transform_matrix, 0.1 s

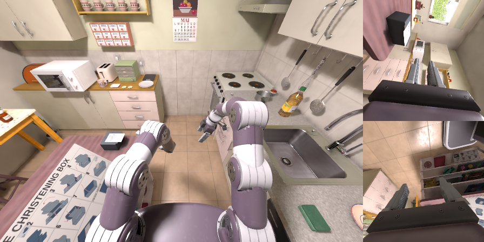R 529 -126 1041, 2 38 -92, -100 4 -1, 80. L 536 271 1042, 42 91 1, 0 0 100, 23. Base. Camera 25 -1 1643, 73 0 -69, -1 -100 0
right matrix: -0.030 -0.999 0.020 0.529 -0.924 0.036 0.381 -0.126 -0.382 -0.007 -0.924 1.041; gripper: 0.080
left matrix: -0.908 -0.004 0.418 0.536 0.418 -0.005 0.908 0.271 -0.001 1.000 0.006 1.042; gripper: 0.023
base: 0.000 0.000 0.000

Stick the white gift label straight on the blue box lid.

right matrix: -0.031 -0.999 0.019 0.530 -0.924 0.036 0.381 -0.126 -0.382 -0.006 -0.924 1.040
left matrix: -0.908 -0.002 0.418 0.538 0.418 -0.005 0.908 0.281 0.000 1.000 0.005 1.034
